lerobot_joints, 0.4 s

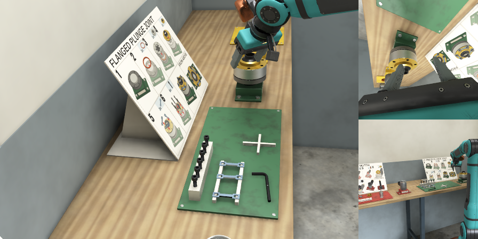R joints 32 -1 105 -20 45 36, 623 -413 950, 30 -47 -83, 85 53 0, 69. Camera 654 687 1427, 13 -85 -51, -99 -11 -8
{"j1.pos": 31.9, "j2.pos": -0.6, "j3.pos": 105.5, "j4.pos": -19.7, "j5.pos": 45.5, "j6.pos": 36.1, "grip.pos": 63}

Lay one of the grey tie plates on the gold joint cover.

{"j1.pos": 18.2, "j2.pos": -1.1, "j3.pos": 109.3, "j4.pos": -32.7, "j5.pos": 55.9, "j6.pos": 69.8, "grip.pos": 63}
